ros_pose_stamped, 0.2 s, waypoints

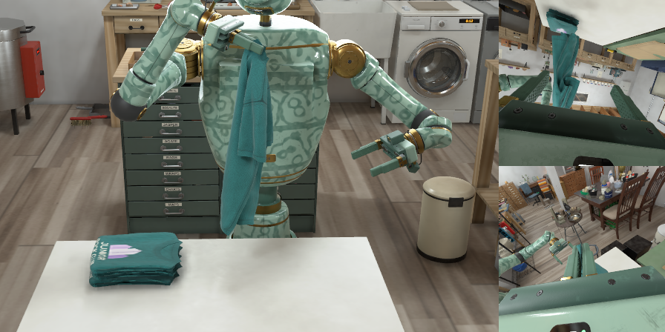R 436 -39 1408, 40 85 -34, 90 -43 -1, 5. L 414 242 1101, 22 -92 -31, 97 24 0, 110. Base. Camera 2116 -125 1803, -92 4 -38, 4 100 1
right_pose: {position: {x: 0.4357, y: -0.0385, z: 1.4082}, orientation: {x: -0.693, y: -0.436, z: -0.482, w: 0.311}}
right_gripper: {position: 0.0045}
left_pose: {position: {x: 0.4142, y: 0.2419, z: 1.1009}, orientation: {x: 0.500, y: 0.636, z: -0.363, w: 0.462}}
left_gripper: {position: 0.1100}
base: {forward: 0.0000, left: 0.0000, turn_left: 0.000}

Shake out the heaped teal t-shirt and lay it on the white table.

right_pose: {position: {x: 0.4297, y: -0.0400, z: 1.4111}, orientation: {x: -0.663, y: -0.481, z: -0.460, w: 0.342}}
right_gripper: {position: 0.0034}
left_pose: {position: {x: 0.4176, y: 0.2336, z: 1.0834}, orientation: {x: 0.503, y: 0.636, z: -0.363, w: 0.458}}
base: {forward: 0.0001, left: -0.0001, turn_left: 0.000}
